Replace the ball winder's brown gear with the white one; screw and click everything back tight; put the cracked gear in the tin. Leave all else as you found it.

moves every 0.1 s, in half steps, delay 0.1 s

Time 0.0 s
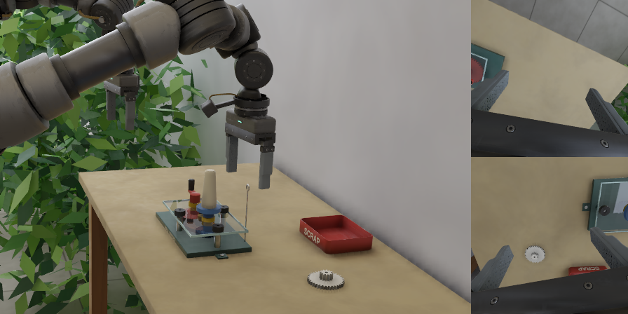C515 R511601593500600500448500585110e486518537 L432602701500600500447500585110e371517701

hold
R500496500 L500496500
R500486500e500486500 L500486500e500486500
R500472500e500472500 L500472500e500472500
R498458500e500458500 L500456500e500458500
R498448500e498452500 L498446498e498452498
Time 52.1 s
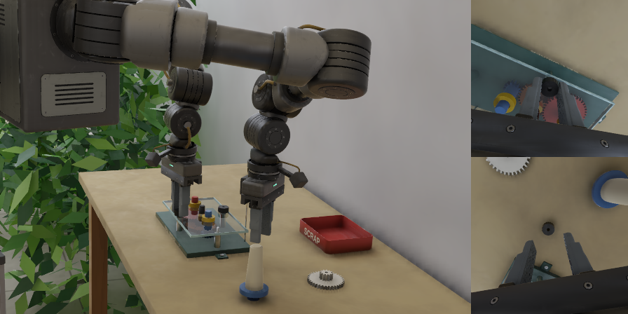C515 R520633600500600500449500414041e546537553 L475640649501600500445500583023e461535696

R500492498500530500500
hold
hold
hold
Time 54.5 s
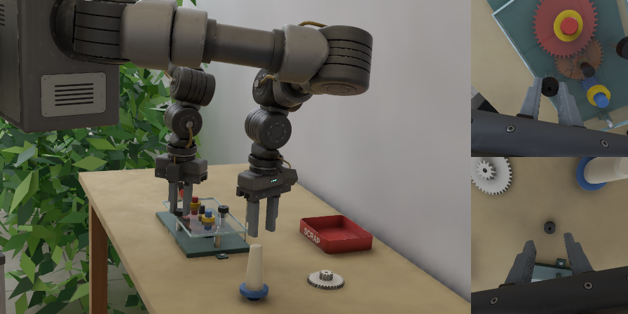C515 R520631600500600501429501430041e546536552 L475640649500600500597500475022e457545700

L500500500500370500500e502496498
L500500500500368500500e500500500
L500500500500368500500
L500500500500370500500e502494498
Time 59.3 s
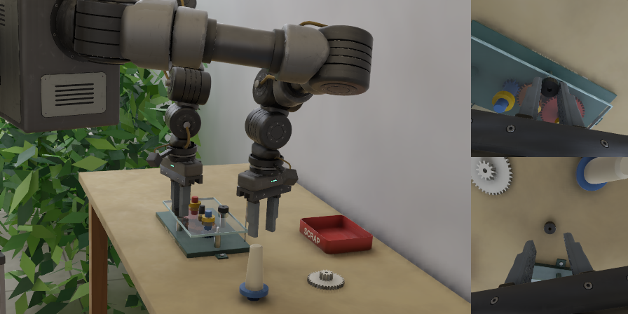C515 R520631600500600500429500430041e546536552 L475640649500600500429500570023e462531693

L500498500500372500500
L500498500500370500500
L500498500500370500500
L500498500500368500500
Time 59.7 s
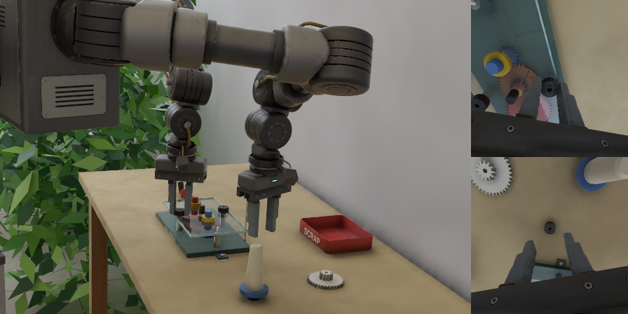C515 R520631600500600501429500430041e546536552 L475640649500600500400500490023e460536696

L500498500500370500500
L500498500500368500500
L500498500500368500500e488524512
L500498500500368500500
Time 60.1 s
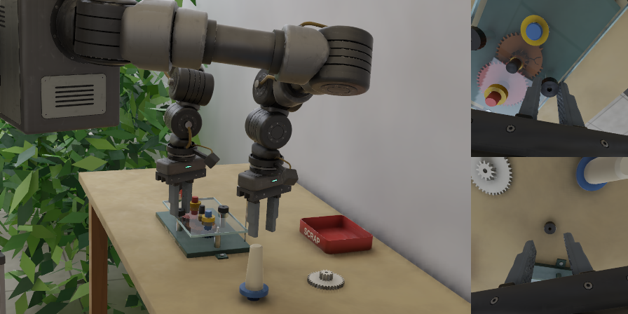C515 R520631600500600501429500430041e546536552 L475640649500600500436500423023e459541698

L500498500500370500500
L500498500500370500500e495512503
L500498500500368500500e500500500
L502498500500370500500
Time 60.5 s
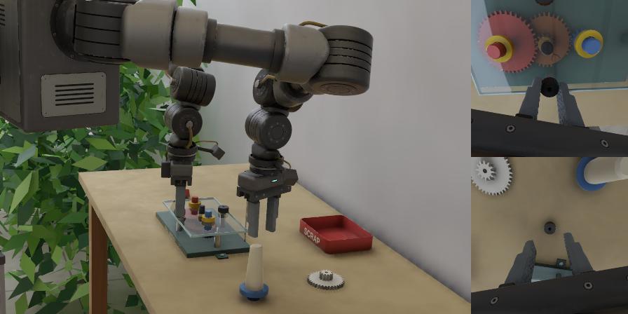C515 R520631600500600500429500430041e546536552 L475640649500600500531500405023e457545700

L500498500500370500500e502494498
L500498500500370500500
L500498500500368500500e503496496
L500498500500368500500e502494498
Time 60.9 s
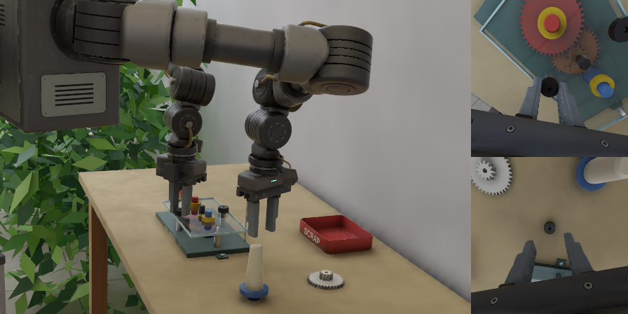C515 R520631600500600501429500430041e546536552 L475640649500600500593500464023e457545700

L500498500500370500500
L500498500500370500500e502494498
L500498500500370500500
L500498500500370500500e502494498
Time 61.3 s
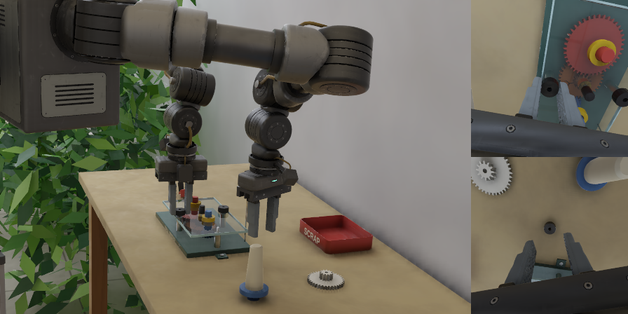C515 R520631600500600500429500430041e546536552 L475640649500600500586500551023e457545700

L500498500500370500500e502494498
L500498500500370500500
L500498500500378500500e496514501
L500498500500420500500
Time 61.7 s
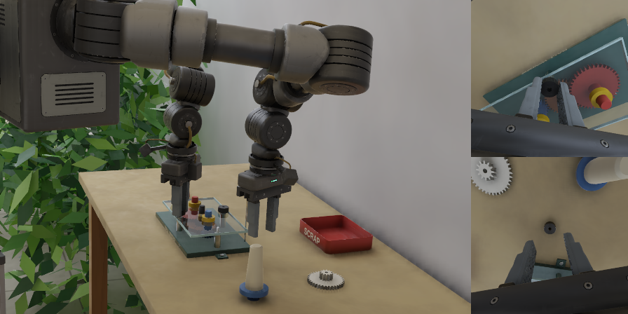C515 R520631600500600501429500430041e546536552 L475640649501600500526500597023e457545700

L500498500500464500500
hold
hold
hold
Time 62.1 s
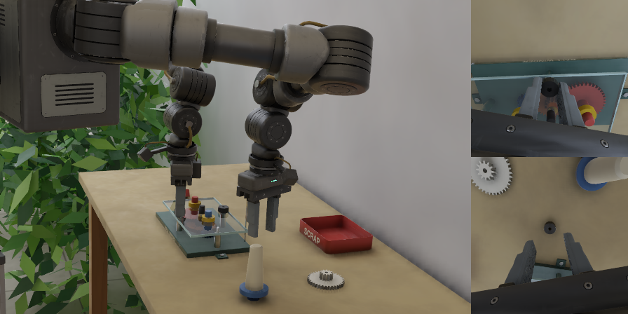C515 R520631600500600500429500430041e546536552 L475640649500600500490500600023e456547700

hold
hold
L500496500
hold
hold
L500496500500500500510
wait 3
L500500500500526500500
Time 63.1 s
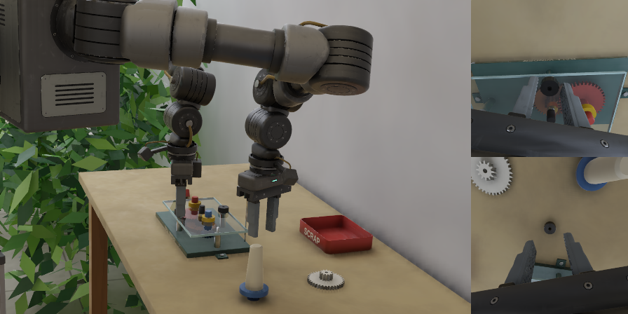C515 R520631600500600501429500430041e546536552 L475639649501600500490500600033e456546701

L500500500500574500500
L500500500500612500500e509478493
L498500500500628500500
L498500500500630500500e512472490
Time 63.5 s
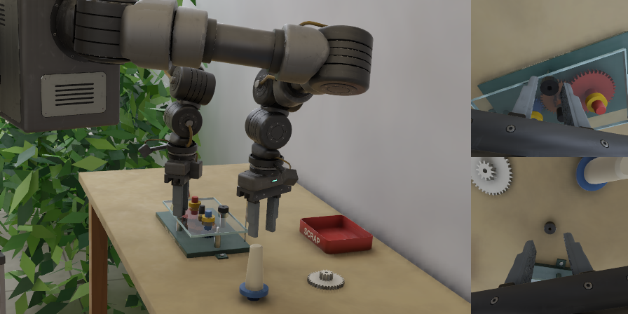C515 R520631600500600500429500430041e546536552 L475640649501600500542500591033e457543700

L498500500500632500500
L500500500500632500500e512468490
L500500500500630500500
L500498500500630500500
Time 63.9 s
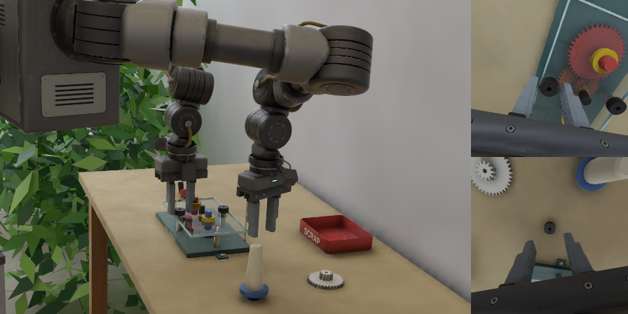C515 R520631600500600500429500430041e546536552 L475640649500600500597500525033e460537698

L500498500500632500500e513470482
L500500502500632500500
L500500500500630500500
L500500500500630500500e503494496
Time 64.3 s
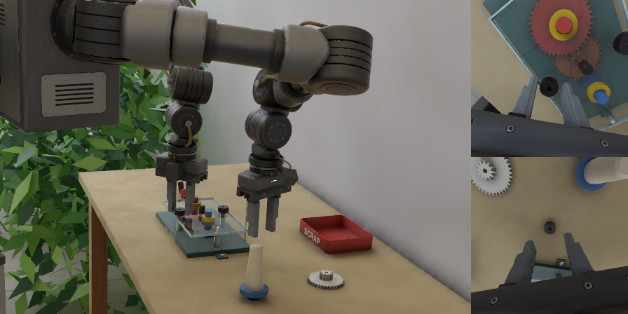C515 R520631600500600501429500430041e546536552 L475640649500600500580500440033e462532695

L500498500500630500500
L498500502500630500500e497504506
L500500500500632498500
L498500500500630500500e497506504
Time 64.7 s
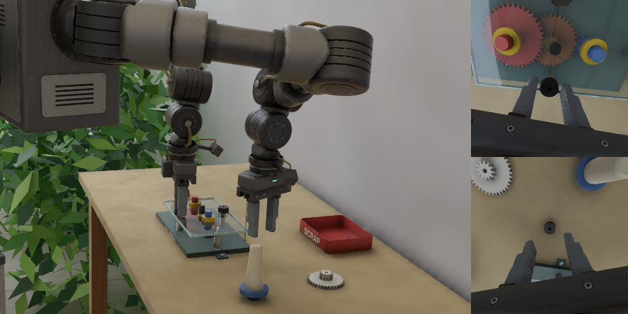C515 R520631600500600501429500430041e546536552 L475640649500600500503500400033e462532694

L500498500500630500500
L500500500500630500500e497504506
L500500500500632500500
L500500500500632500500e500500500
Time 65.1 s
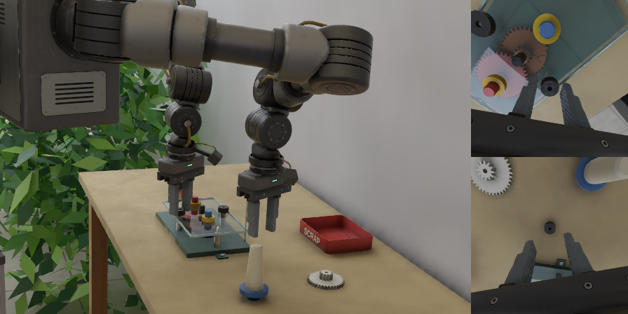C515 R520631600500600500429500430041e546536552 L475640649500600500425500434033e462532694

L500500500500632500500e500500500
L500500500500630500500
L500500500500630500500e500498500
L500498500500632500500
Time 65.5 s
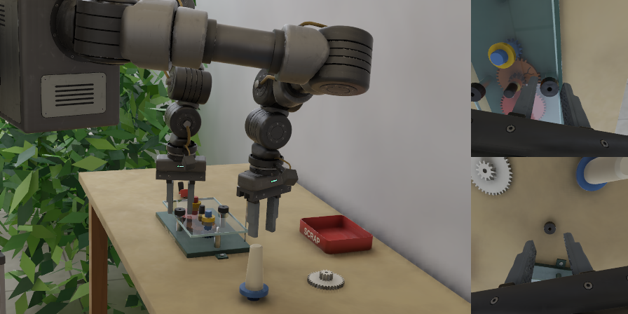C515 R520631600500600501429500430041e546536552 L475640649501600500400501506033e462531694

L498500500500630502500
L500500500500604500467
L500500500500556500500
L500500500500518500500
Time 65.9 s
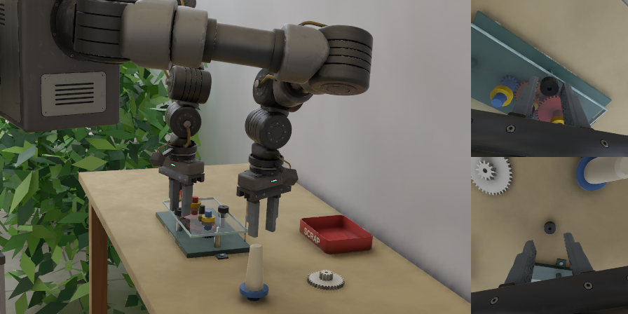C515 R520631600500600501429500430041e546536552 L475640649500600500442500581024e463528692

hold
L500500500500474500500
L500500500500426500500
L500500500500388500500
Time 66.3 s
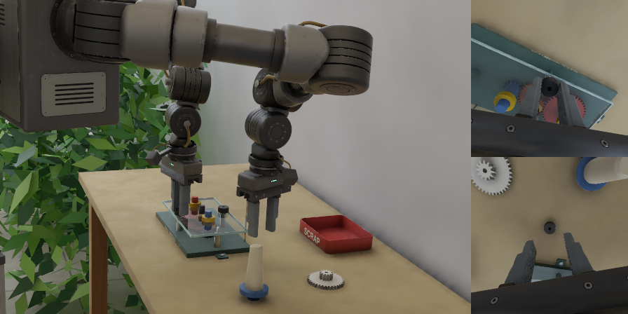C515 R520631600500600501429500430041e546536552 L475640649500600500436500576023e463529693

L500500500500372500500
L500500500500370500500
L500500500500368500500
L500498500500368500500
